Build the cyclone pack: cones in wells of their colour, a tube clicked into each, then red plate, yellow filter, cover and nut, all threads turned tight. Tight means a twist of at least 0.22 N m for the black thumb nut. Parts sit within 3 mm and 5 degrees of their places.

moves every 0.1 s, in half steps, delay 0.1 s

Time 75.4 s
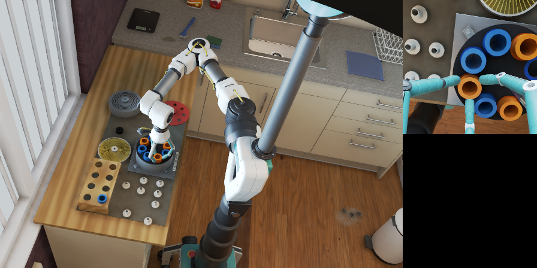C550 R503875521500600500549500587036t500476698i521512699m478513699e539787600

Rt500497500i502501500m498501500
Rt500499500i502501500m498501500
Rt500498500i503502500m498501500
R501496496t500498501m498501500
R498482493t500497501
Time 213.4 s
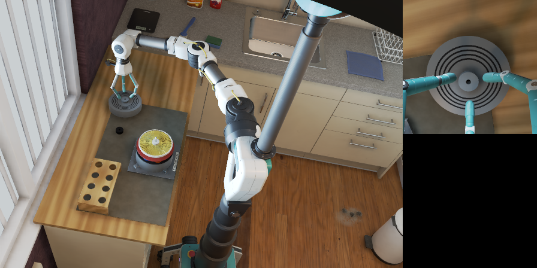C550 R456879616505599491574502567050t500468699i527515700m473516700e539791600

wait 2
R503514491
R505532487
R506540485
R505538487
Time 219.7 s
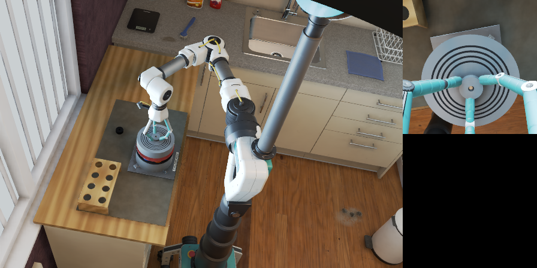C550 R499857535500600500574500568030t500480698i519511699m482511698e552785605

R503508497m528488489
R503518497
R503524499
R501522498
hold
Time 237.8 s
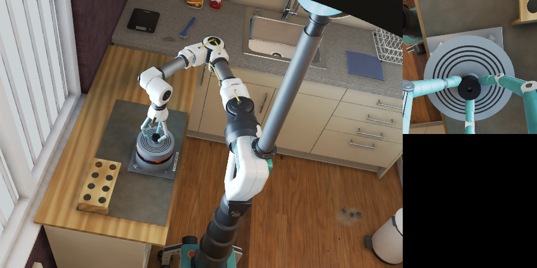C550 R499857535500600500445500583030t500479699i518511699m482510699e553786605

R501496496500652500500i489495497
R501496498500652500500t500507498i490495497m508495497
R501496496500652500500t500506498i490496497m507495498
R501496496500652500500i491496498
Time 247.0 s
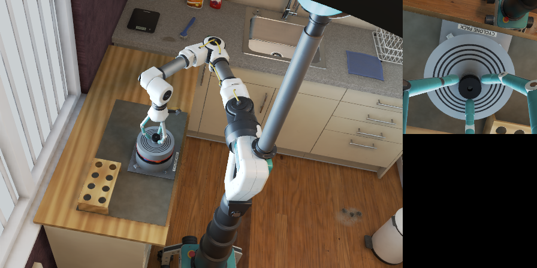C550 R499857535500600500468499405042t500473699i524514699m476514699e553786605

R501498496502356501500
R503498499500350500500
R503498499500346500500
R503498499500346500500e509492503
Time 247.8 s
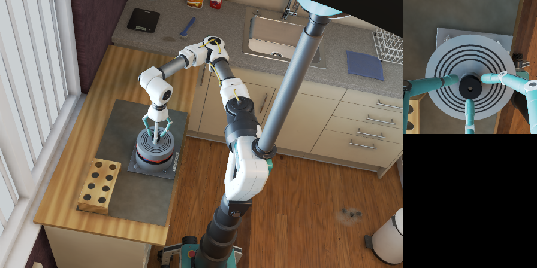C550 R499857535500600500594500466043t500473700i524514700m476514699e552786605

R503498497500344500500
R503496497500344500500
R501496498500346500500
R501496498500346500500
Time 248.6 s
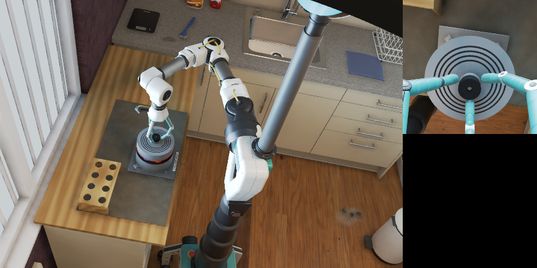C550 R499857535500600500531500595043t500473700i524514700m476514699e553787605

R501498496500344500500t500503500i497498500m502499500
R501498496500344500500t500505500i495497500m504498500
R501498498500360500500t500505500
R503498499500434500500t500501500i498499500m501499500
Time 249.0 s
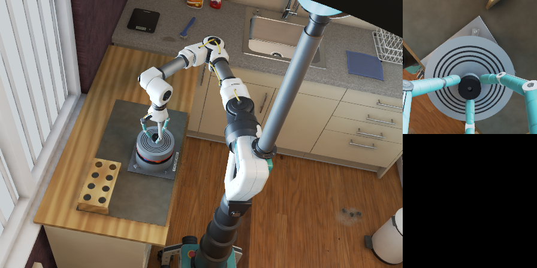C550 R499857535500600500454500589034t500477700i520511700m479512699e552786605

R503498499500522500500t500506498i493496498m506496498
R503498499500594500500t500510497i488493496m512493496
R503498497500632500500t500506498i493496498m507496498
R501496496500648500500t500507498i492496497m507495498
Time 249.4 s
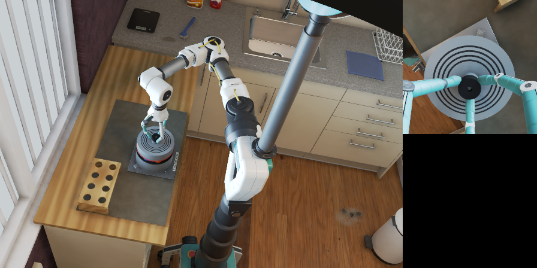C550 R499857535500600500475500597030t500478699i518510699m481512699e553786605

R501496496500652500500i491496497m507495498
R501496496500654500500t500508498i490495497m508494498
R501496496502656501500m509493497
R501496496502656501500t500508498i489494497m510493497
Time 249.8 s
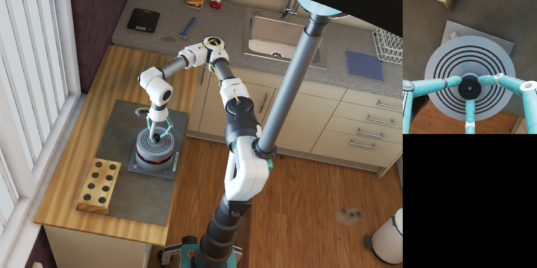C550 R499857535500600500551500586030t500479699i518510699m481512699e553787605

R501496496502656501500e507492505
R501496498499656502500m509493497
R501496498499656502500t500507498i490495496
R503496499500656500500t500506498i491495496m508494497
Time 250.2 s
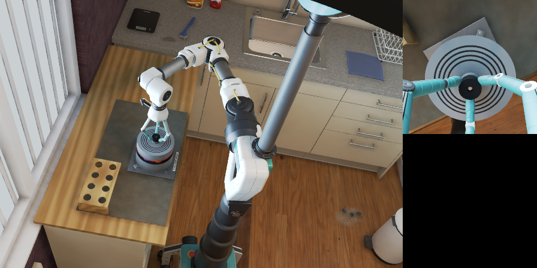C550 R499857535500600500597500523030t500479699i518511699m481512699e553786605

R503496497500656500500i491495497
R501496496500656500500i490494497m508493497
R501496496500654500500t500509498i487493496m511491496
R501496496500654500500t500511497i484492494m513490495
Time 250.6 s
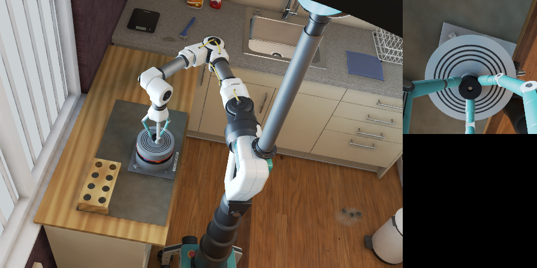C550 R499857535500600500584500446030t500479699i519510699m481512699e553786605

R501496498500654500500
R501496496500656500500t500510497i485492495m512491496
R501496496500656500500t500507498i489495497m508494497
R501496496500656500500t500502499i496498499m503498499
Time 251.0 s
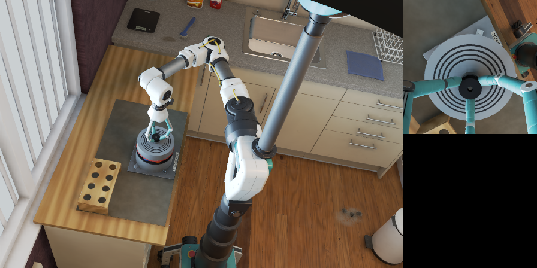C550 R499858535500600500520500402029t500479699i519510699m482511699e552787605

R501496496500648500500t500499500i500501500m499500500
R501496496500612500500t500499500i501501500m498501500
Rt500499500i501502500m498501500
R503496497t500499500i501502500m497502500
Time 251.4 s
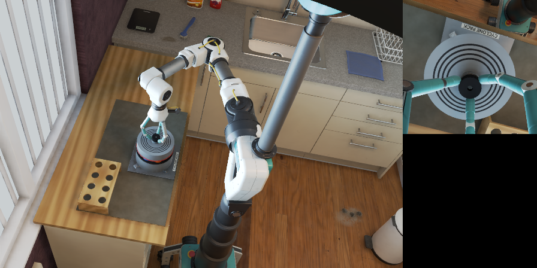C550 R499857535500600500457500410034t500476699i521511699m480512699e552787605

Rt500498500i502502500
Rt500498500
hold
R503498499500494500500t500499500i501501500m499500500
R503498499500456500500t500499500i501501500e509490503
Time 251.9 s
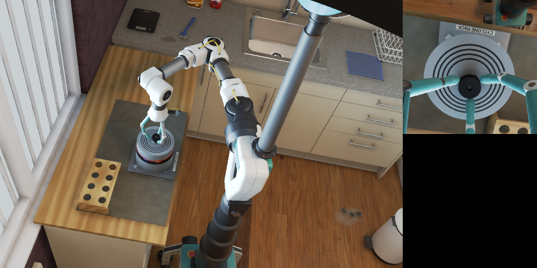C550 R499857535500600500453500412039t500474699i523513699m478514699e552787605

R503498499500412500500t500499500m498500501
R501498496500376500500t500499500
R503498497502356501500
R503498497502348501500
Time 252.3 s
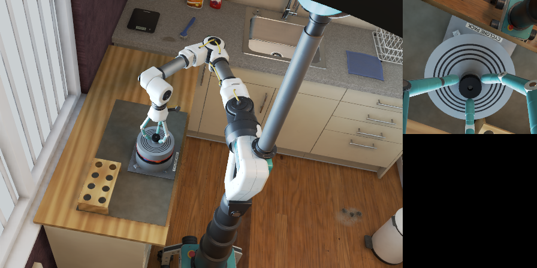C550 R499857535500600500493500400042t500473699i524514699m476514700e553786605

R503496497502346501500
R503498497500346500500
R501498496500346500500
R501498498500344500500
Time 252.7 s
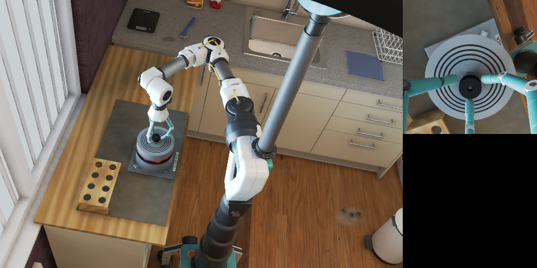C550 R499857535500600500566500425042t500473699i524514699m476514700e552787605

R501496498500344500500
R503496499500344500500
R503498497500344500500e509492503
R503498497500344500500
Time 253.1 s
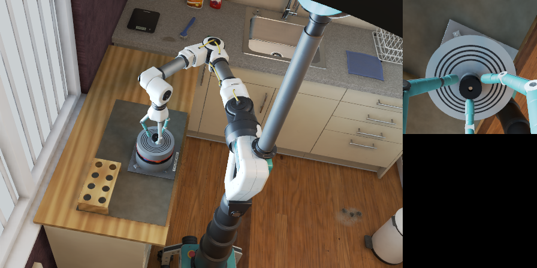C550 R499857535500600500600500496042t500473699i524514699m476514700e552787605

R501498496500344500500
R501498496500346500500
R503498497500346500500
R503498499500346500500
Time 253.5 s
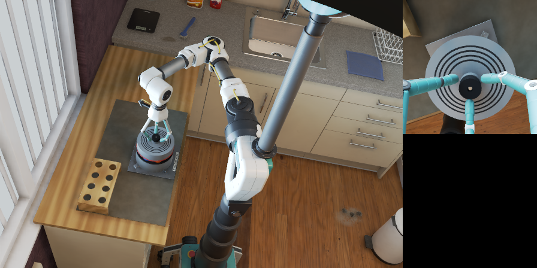C550 R499857535500600500572500569042t500473699i524514699m476514700e552786605

R503498499500344500500
R503498499500344500500
R501496496499344502500t500502500i498499500m503499500
R501496496500344500500t500504500i496498500m505497500
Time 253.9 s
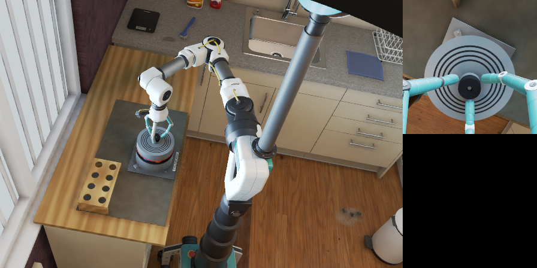C550 R499857535500600500501500600042t500473699i524514699m476514700e552787605

R503498497500360500500
R503498497500434500500t500500501i499499500m501499500
R501498498500522500500t500506499i492495498m508496498e509492503
R501498498500594500500t500513496i483490494m518491494
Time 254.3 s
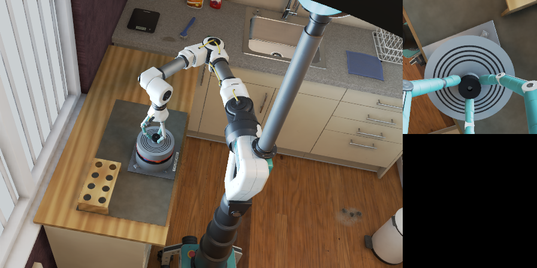C550 R499857535500600500443500582035t500475700i520512699m479511700e552787605

R501498496500632500500t500519493i476487491m525486490
R501498496500648500500t500510497i487494496m514491495
R501496496499652502500t500507498i489495496m511493496
R501496498500654500500t500507498i488494496m512493496
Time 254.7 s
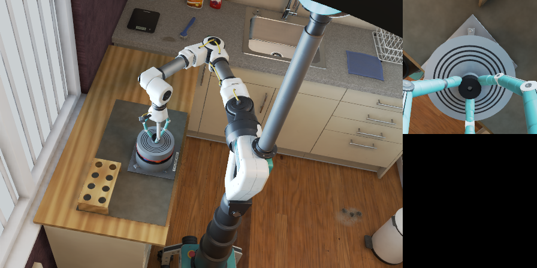C550 R499857535500600500503500600029t500479698i518510699m482510699e552786605

R501496498500654500500t500509498i487493496m514492495
R501496498500656500500t500511497i484492495m517490494
R501496498502656501500t500512496i483491493m518489493
R501496498502656501500i483491494
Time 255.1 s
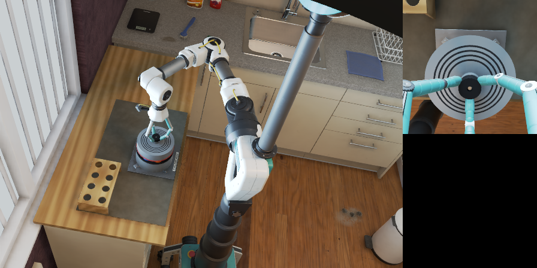C550 R499857535500600500574500567029t500479698i518510699m481511699e553787605

R501496498502656501500t500511497i484491494m517490494
R501496498500656500500m518489493
R501496498500656500500t500512497i482490494m519489493
R501496498499656502500e509490503
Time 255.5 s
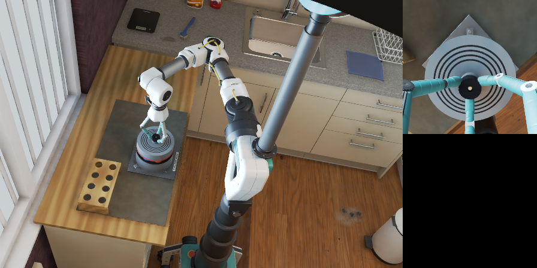C550 R499858535500600500600500494029t500479698i518510699m482511699e552787605

R501496498500656500500
R501496496500654500500t500510497i484491494m516489494
R503496497500654500500t500508498i485492495m514489495
R503496497500654500500t500507498i486493495m513490495
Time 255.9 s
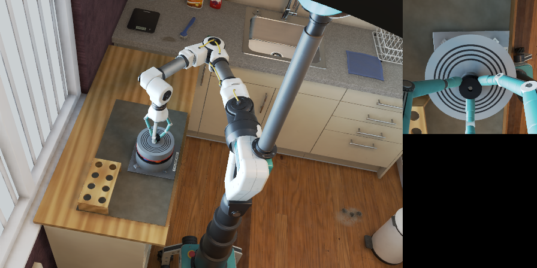C550 R499858535500600500565500424029t500479698i519510699m482511699e553786605

R503496497500656500500t500505499i489495497m509493497
R503496499500656500500t500502499i496499499m503498499
R501496498500648500500t500501500i500501500m500501500
R501496498500612500500t500499500i501501500m499501500
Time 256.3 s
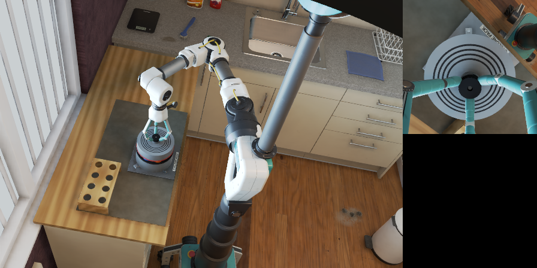C550 R499857535500600500490500400031t500478699i519510699m482511699e553787605

Rt500499500i501501500m498501500
Rt500498500i501501500m497501500
Rt500497500i502502500m497502500
hold
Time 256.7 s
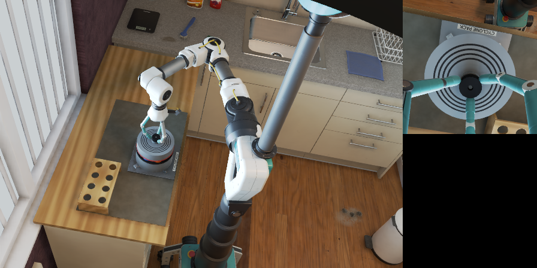C550 R499857535500600500454500411036t500476699i522511699m479513699e553787605

R503498497m498501500
Rt500499500i501501500
R503498497500492500500m498500500
R503498497502456501500t500499500
R503498497502412501500
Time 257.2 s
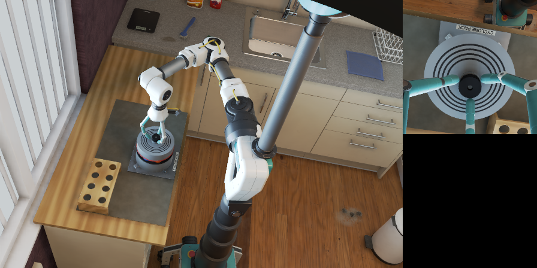C550 R499857535500600500455500411041t500473699i524513699m477514699e553787605

R503498497502376501500e507492503
R501496496500356500500
R501496496500348500500
R503498499500346500500
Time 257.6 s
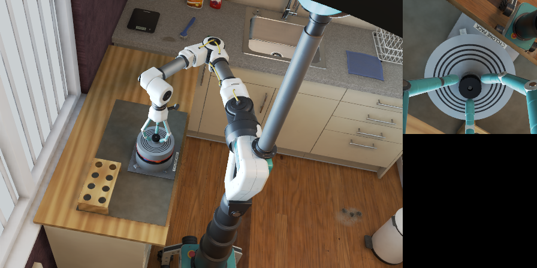C550 R499857535500600500513500401042t500473699i524513699m476514699e552786605

R503498499500346500500
R503498499500346500500
R503498497500344500500
R503498497502344501500
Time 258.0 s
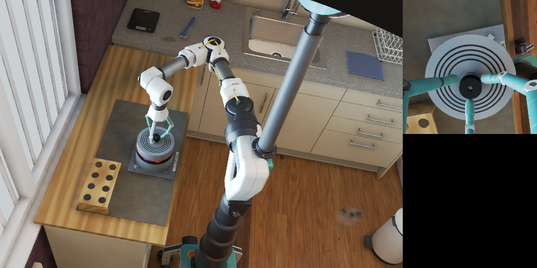C550 R499857535500600500580500440042t500473699i524513699m476514699e553786605

R501498496502344501500
R501496496502344501500
R501496496500344500500
R501498496500344500500
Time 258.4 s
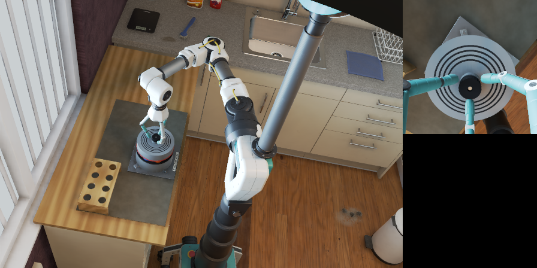C550 R499857535500600500599500517042t500473699i524513699m476514699e552787605

R503498499500344500500e511490504
R503498499500344500500
R503498499500344500500
R503498497500344500500
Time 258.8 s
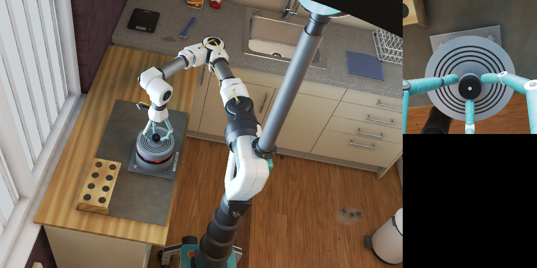C550 R499857535500600500556500583042t500473699i524513699m476514699e552786605

R503498497500344500500
R503498497500344500500
R501496496500346500500
R501496496500346500500t500502500i497499500m502499500
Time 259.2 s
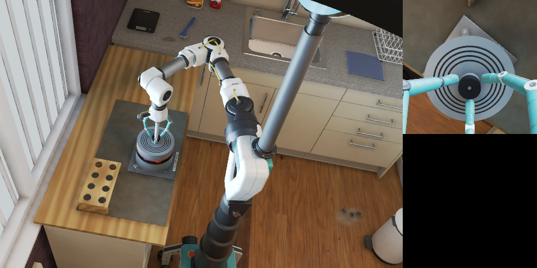C550 R499857535500600500479500598042t500473699i524513699m476514699e553786605

R501498496500344500500t500504500i495498500m504498500
R503498497500358500500
R503498499500434500500t500504500i496497500m504498500
R503496499500524500500t500504500i497498500m504498500
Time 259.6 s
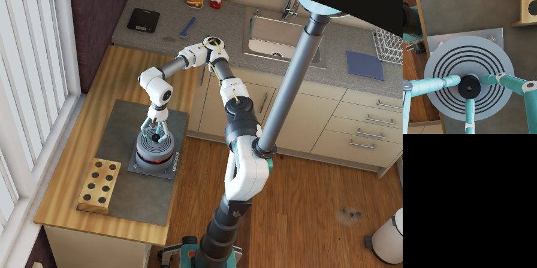C550 R499857535500600500417500556034t500476699i520512700m480512699e553787605

R503498499500598500500t500499500i499499500m501499500e507492503
R503498499500638500500t500506498i490495496m508495497
R501498496500652500500t500513496i480491493m516489494
R503496497500658500500t500515496i481489493m518488493
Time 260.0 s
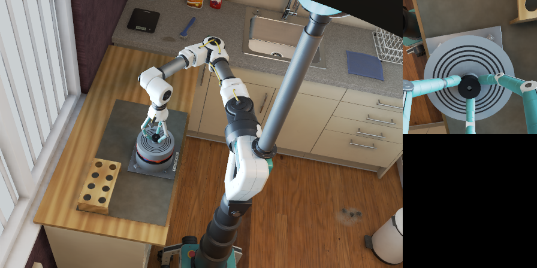C550 R499857535500600500447500585030t500477699i518510699m482512699e553786605

R503496497500660500500t500514496i483490494
R503496497500660500500i484489494m517487493
R501496496500660500500
R501496496500660500500
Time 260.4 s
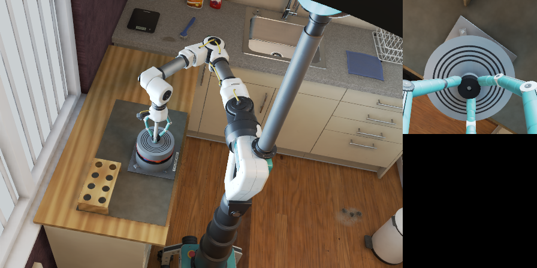C550 R499857535500600500526500597028t500479699i517510699m483512699e553786605

R501496496500660500500
R501496496502660501500t500515495i482488493m517486492
R500496496502660501500t500517495i479487492m520484492
R500496496502660501500t500519494i477485491m523482490
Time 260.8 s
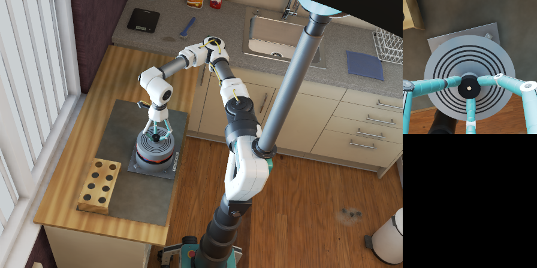C550 R499857535500600500588500547028t500479698i517510699m483512699e553787605

R500496496500660500500t500520493i475484489m524481489e507492503
R499496497499660502500
R499496497499660502500m522480489
R501496498500662500500
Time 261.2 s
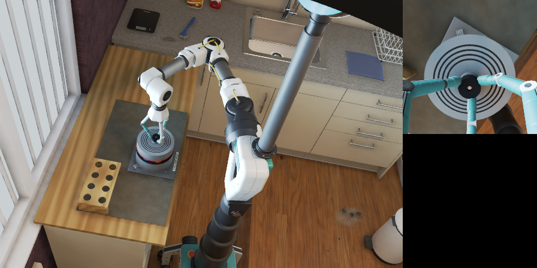C550 R499858535500600500594500467028t500479698i518509699m485513699e552786605

R501496498500662500500i472487489m519478490
R500494500500654500500
R502494501502616501500i470490489m516476490
Ri469491489m514474491
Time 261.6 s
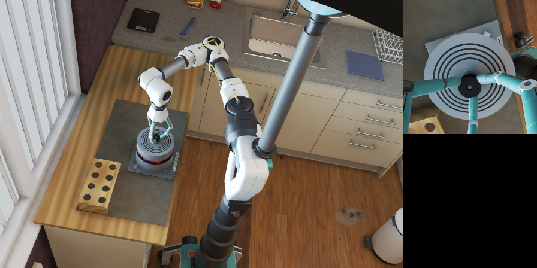C550 R499858535500600500541500409028t500479698i521506699m488515698e552787605

R504496500500534500500
R504496500500514500500i468493488m513472490
Ri467494488m512471490
hold
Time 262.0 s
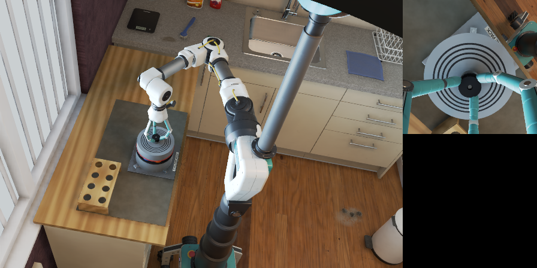C550 R499858535500600500522500402028t500479698i521506699m488514698e552787605

Ri467495489m511470490
Rt500515495i475496492m513482493
Rt500505499i491499498m503492498
Rt500499500i501500500m499500500
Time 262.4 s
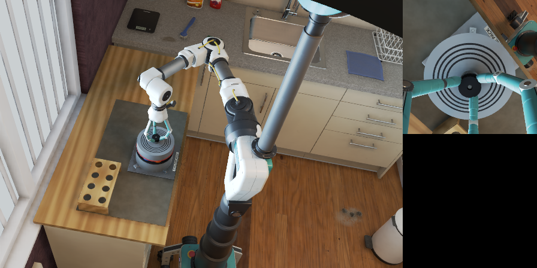C550 R499858535500600500522500402029t500478698i521506699m489515698e552787605

Ri501501500m498500500
Rt500498500i501501500m498500500
R503496499t500498500i502501500m498499500
Rt500494500i505504500m493501500
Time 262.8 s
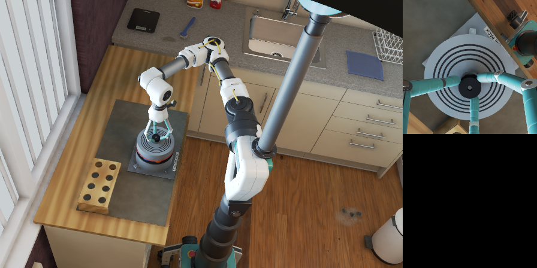C550 R499857535500600500521500402034t500476698i523507699m486517699e553787605

Rt500493500i505506500m487500500
Rt500495501i503506500m486499500
Ri501505500m493499501
R501494496t500497501i502504500m496500501
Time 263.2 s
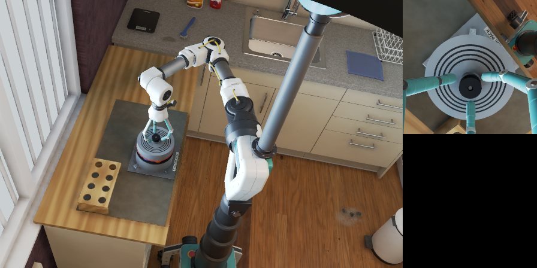C550 R499857535500600500521500402050t500469699i527514699m472516699e553787605

R501474496t500492500i507506500m494504500
R498450499t500486500i512507500m489506500
R480426503t500488500i511506500m490506500
R455414511e478484496
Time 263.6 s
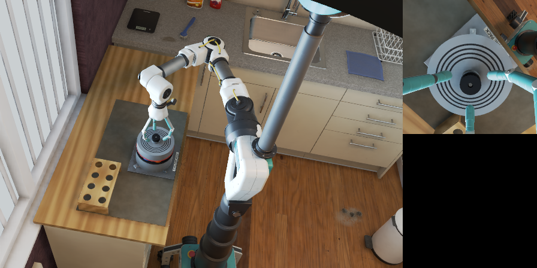C550 R498852535500600500521500402075t500456700i538521699m462522700e552786605

R428418516e463488490
R411430522e456486488
R411448522e458494487
R420458519
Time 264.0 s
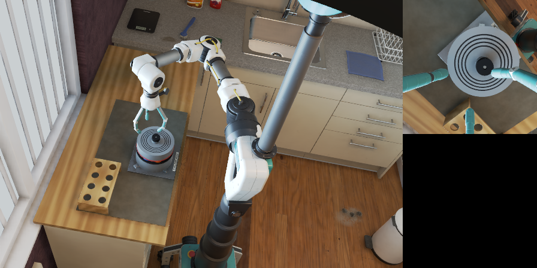C550 R486841538500600500521500402079t500454700i540523699m460523700e545784603

R439470516
R456478509
R474486505
hold
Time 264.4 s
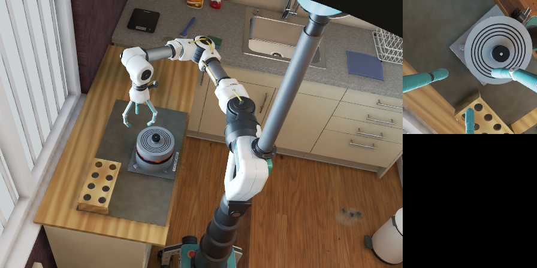C550 R478838541500600500521500402079t500454700i540523699m460523700e540784601

hold
hold
hold
hold
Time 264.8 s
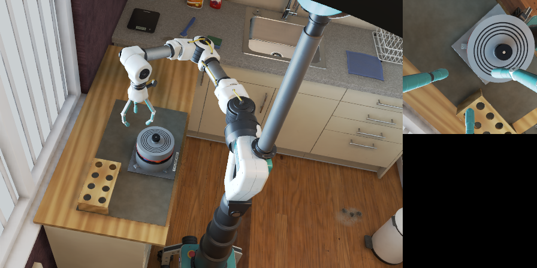C550 R477837541500600500521500402079t500454700i540523699m460523700e539784601

hold
hold
hold
hold
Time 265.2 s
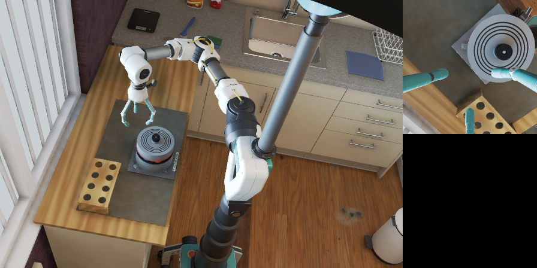C550 R477837541500600500521500402079t500454700i540523699m460523700e539784601

hold
hold
hold
hold
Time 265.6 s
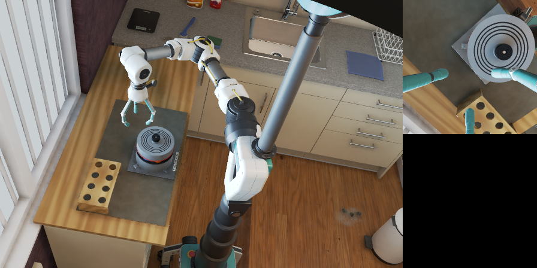C550 R477837541500600500521500402079t500454700i540523699m460523700e539784601

done
